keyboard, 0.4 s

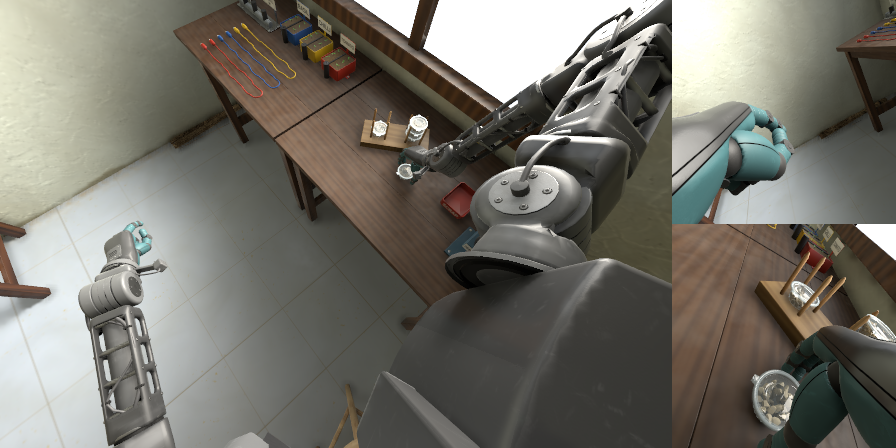R 252 747 491, -1 100 0, -32 0 95, 75, tips 14 2 124, 21 92 125, 4 92 125, -13 112 120. L -503 641 188, -12 95 30, 62 31 -73, 0, tips 33 -78 95, 29 -110 122, 6 -40 64, -10 -38 59. Base. Camera 767, 0 93 36, 100 0 0

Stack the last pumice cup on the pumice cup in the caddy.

R> x11 thumb 2 8 1 index 1 -5 1 middle 0 -3 0
